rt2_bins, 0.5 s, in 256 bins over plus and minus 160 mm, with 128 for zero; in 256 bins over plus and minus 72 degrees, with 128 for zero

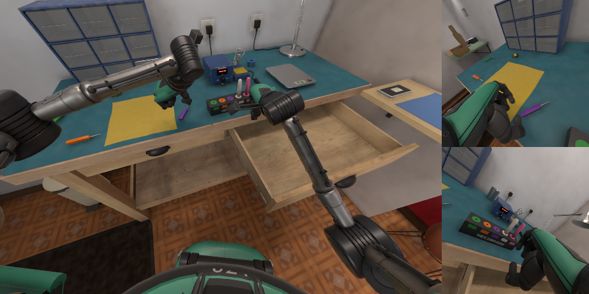R 578 -62 945, 42 5 -91, 90 12 42, 16, tips 18 25 107, 17 68 108, 6 43 74, -10 40 66, -21 39 59. L 557 192 970, 35 -6 -94, -17 -99 0, 16, tips 17 -25 107, 17 -68 108, 6 -44 74, -10 -41 66, -21 -39 60. Base. Head 5 44. Camera 140 6 1274, 61 6 -79, 9 -100 -1

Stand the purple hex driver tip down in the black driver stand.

0 128 128 128 128 128 128 213 128 128 128 128 128 128 128 128 128 128 128 128 128 128 128 128 128 128 128 128 128 213 128 128 128 128 128 128 128 128 128 128 128 128 128 128 128 126 117 133 128 128
